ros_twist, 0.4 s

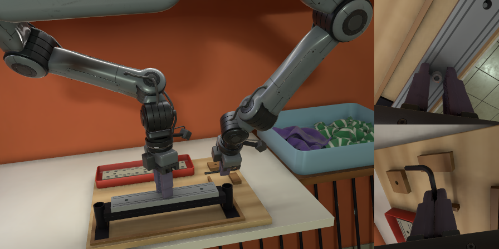R 316 -299 71, 51 0 -86, -86 1 -51, 5. L 196 -103 105, 0 -1 -100, -93 -37 0, 22. Base. Camera -605 -45 590, 92 -15 -36, -18 -98 -6

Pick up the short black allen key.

right_twist: {linear: {x: -0.009, y: -0.004, z: 0.019}, angular: {x: 0.01, y: 0.22, z: -0.14}}
right_gripper: {position: 0.000}
left_twist: {linear: {x: -0.001, y: -0.001, z: 0.001}, angular: {x: 0.01, y: 0.01, z: 1.49}}
left_gripper: {position: 0.022}
cmd_vel: {linear: {x: 0.000, y: 0.000}, angular: {z: 0.000}}
